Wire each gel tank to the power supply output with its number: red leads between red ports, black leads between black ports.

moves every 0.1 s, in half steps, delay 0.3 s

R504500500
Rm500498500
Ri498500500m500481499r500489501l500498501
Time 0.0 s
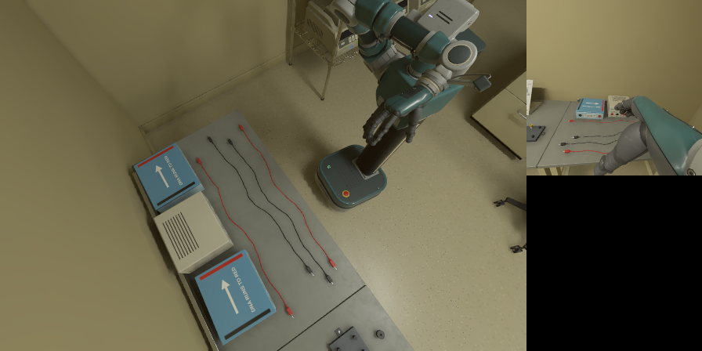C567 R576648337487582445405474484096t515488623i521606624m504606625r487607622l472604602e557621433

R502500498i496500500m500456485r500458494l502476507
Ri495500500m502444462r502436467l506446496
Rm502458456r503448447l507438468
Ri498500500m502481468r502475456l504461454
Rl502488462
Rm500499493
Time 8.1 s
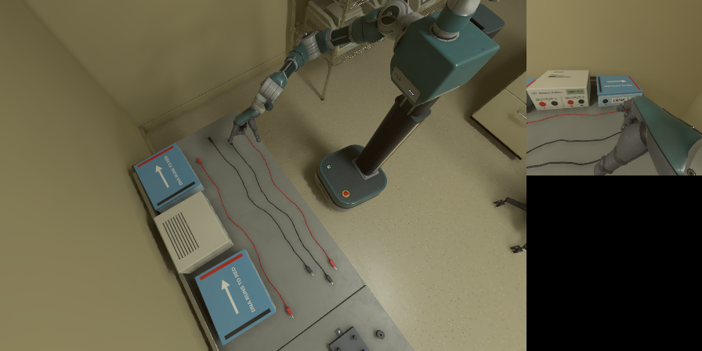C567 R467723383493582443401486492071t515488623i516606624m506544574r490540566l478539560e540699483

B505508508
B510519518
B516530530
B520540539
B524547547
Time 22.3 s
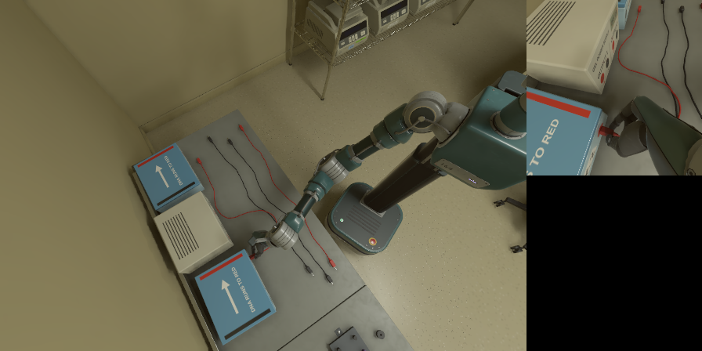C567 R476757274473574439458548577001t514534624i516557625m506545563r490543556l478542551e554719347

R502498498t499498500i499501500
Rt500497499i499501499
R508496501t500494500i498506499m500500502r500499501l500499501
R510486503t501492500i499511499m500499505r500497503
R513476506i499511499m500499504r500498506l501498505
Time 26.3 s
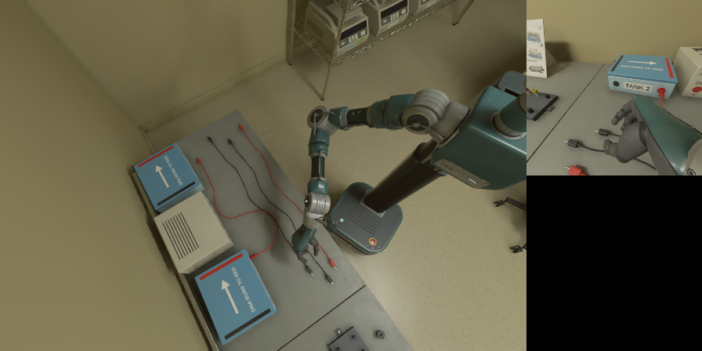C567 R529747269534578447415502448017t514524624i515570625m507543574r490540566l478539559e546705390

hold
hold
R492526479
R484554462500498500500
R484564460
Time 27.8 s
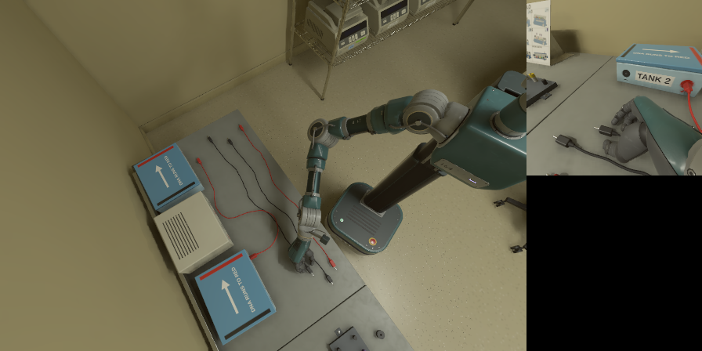C567 R527764261537578450419500441017t515524624i515569625m507543574r490540566l478539559e547711380

R506500501t500511498i501490498m500500497r500500497
R506496499t500509498i501492498m500500497r500500497l500500498
R504494496t500507498i501493498m500500497r500500497l500500498
Rt500503500i500497500m500500497r500500497l500500498
Rt500499501i499500501m500500497r500500497l500501498
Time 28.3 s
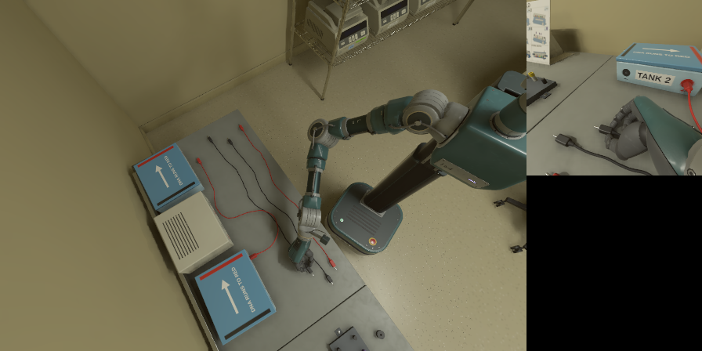C567 R527765261537579450419500441002t516534622i517560623m507543570r490540562l479540556e547711380

Rm500500497r500501498l500501498
Rt500502500i500498500m500501498
Ri500497499r499502499
Rt500504499
Ri500496499
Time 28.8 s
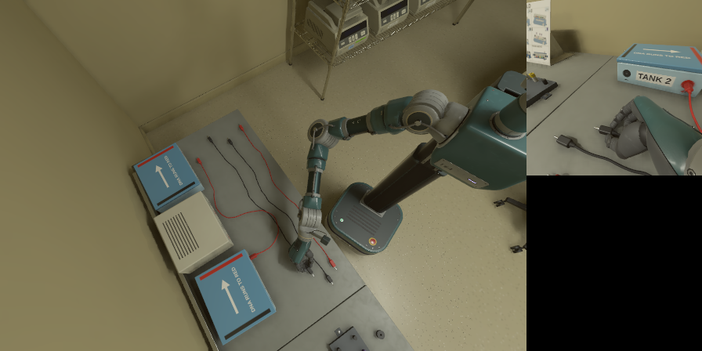C567 R527764261537579450419500441003t516533623i516561624m507543566r491540558l479541553e547711379

hold
R504496500
R504484500
R500470504500502500500
R486458513500512498500
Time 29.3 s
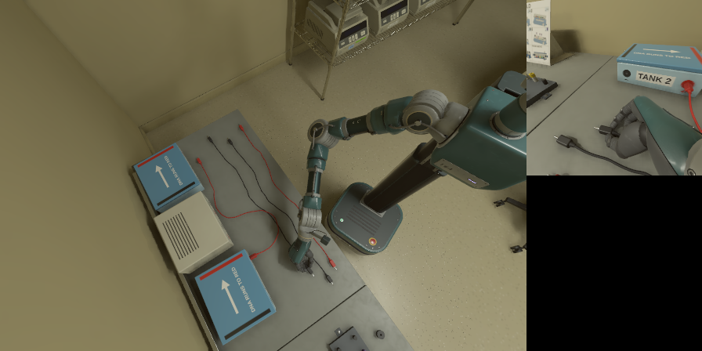C567 R527764261537579450419500441003t516534623i516560624m507544565r490542558l478541553e547711379

R471456525498522496500
R460470534499530494500
R453486537499534492500
R451494539499536492500
R451496539499536492500
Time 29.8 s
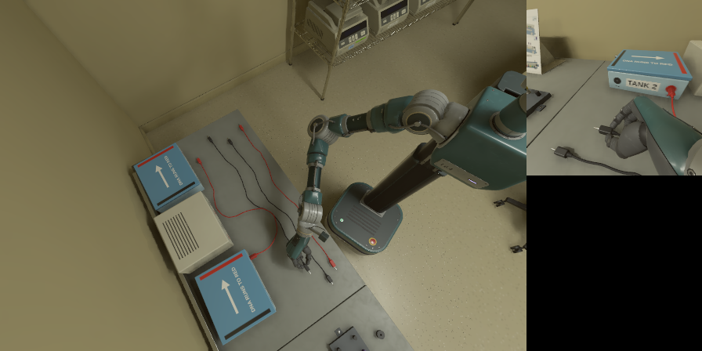C567 R523756264533577446413502450003t516534623i516560624m507544565r490542558l478541553e547710383

R451498539499536494500i501496499e518508514
R451498539499536494500
R451496539499536492500
R451496539499538492500
R451496539499538492500
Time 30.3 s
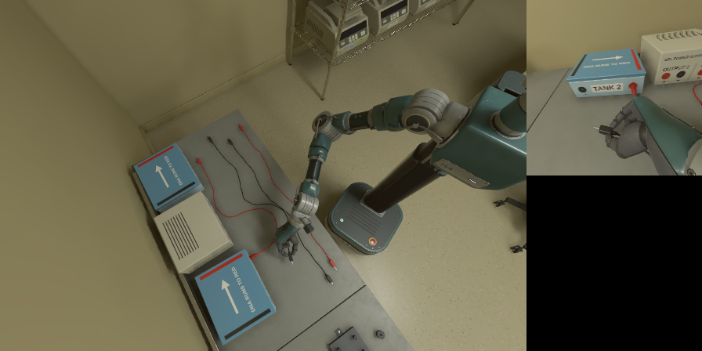C567 R508754275519575436402509481003t516534623i516560624m507544565r490542558l478541553e552712388

R451496539499536492500t501504499
R451496537499536494500t501503499
R451494537499536494500e505508491
R451494537499536492500t500504499e499506488
R449494538501536492500t500503499i500497499e498506484
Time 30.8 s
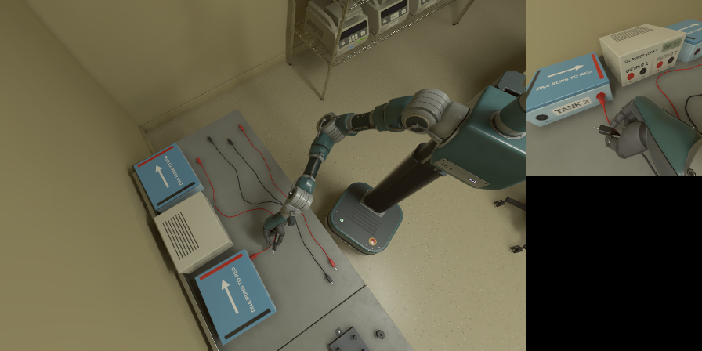C567 R494754285503573431402517514003t516534623i516560624m507544565r490542558l478541553e557715389

R451496537501536492500e498506480
R451494537499538494500e497506477
R451494537499538494500
R451494537499536492500
R451494537499536492500t500503500
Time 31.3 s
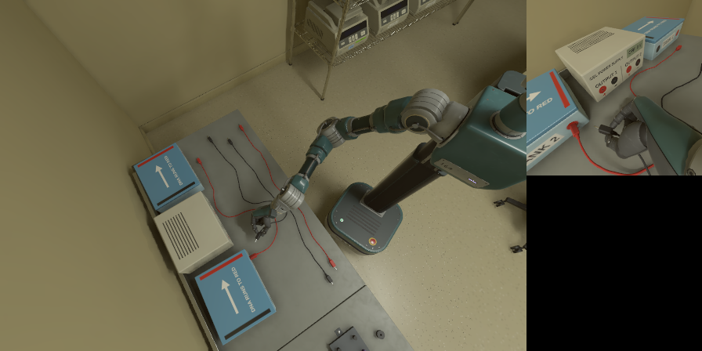C567 R480753295486572432414525545003t516534623i516560624m507544565r490542558l478541553e557717385

R451494537499536492500
R449496536499536492500
R450502532501534492500t500504499
R457520521500526496500i501496499e480492463
R469532506500516498500t500505499i501495499
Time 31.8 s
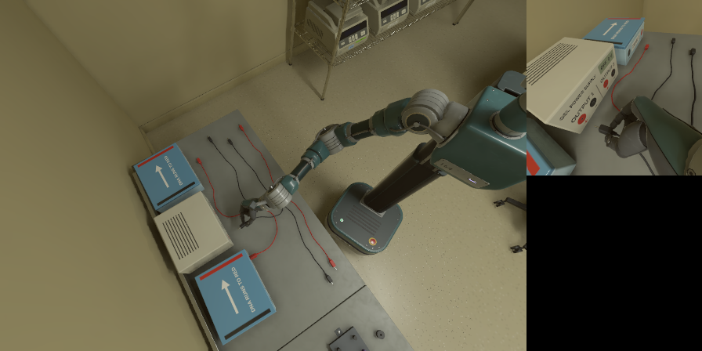C567 R465752306470573439436532570003t516534624i516560624m507544565r490542558l478541553e555719378

R482524500500508500500t500506498i501494498m500501499l500501499
R492506497t500507498i501492498r500501499
R498498498t500506498i501494498m500501498r500501498
Rt500503499i500496499m500500499r500501499
Rm500500501
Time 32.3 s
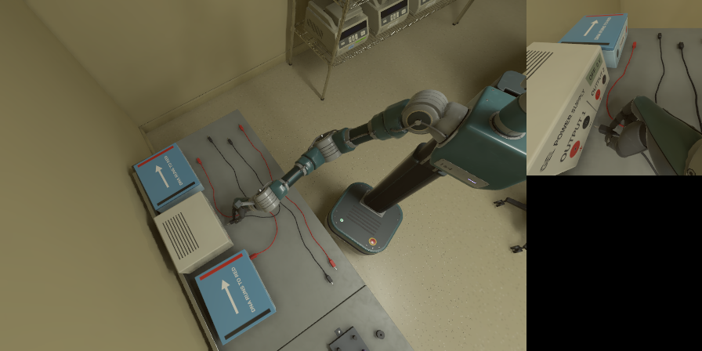C567 R456757309462574444450534579002t516534624i516559624m507545564r490542558l478541552e552717369

Rr500500501
Rt500505499l501499501
hold
R500498500
R490494497502496496500
R480490496505492493500
